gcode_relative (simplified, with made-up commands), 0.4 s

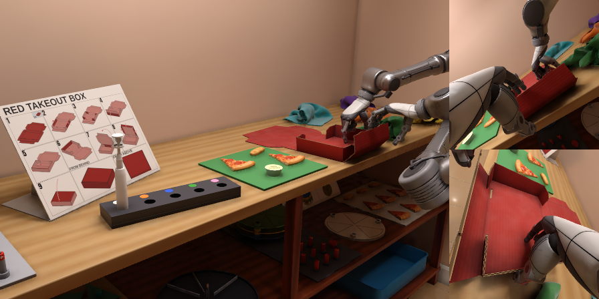R 704 -184 906, -12 -15 -98, 65 74 -19, 46, tips 12 9 133, 16 94 134, 6 47 80, -11 44 72. L 560 -46 978, 44 -10 -89, -87 20 -45, 77, tips 11 -4 134, 25 -98 136, 7 -97 135, -12 -98 131. Base. Camera 175 1434 1360, 55 -78 -30, -82 -58 0

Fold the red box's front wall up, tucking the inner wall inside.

T1 G91 G1 X-0.2 Y0.3 Z0.2 A0.0 B0.0 C0.0 S42.6
T1 M100 (thumb) -0.9 -0.6 -0.1
T2 G91 G1 X11.8 Y-2.4 Z-15.9 A-0.4 B-0.9 C0.1 S75.0
T2 M100 (thumb) 0.0 -1.7 0.0
T2 M100 (index) 0.0 1.2 0.0
T2 M100 (middle) 0.0 1.2 0.0
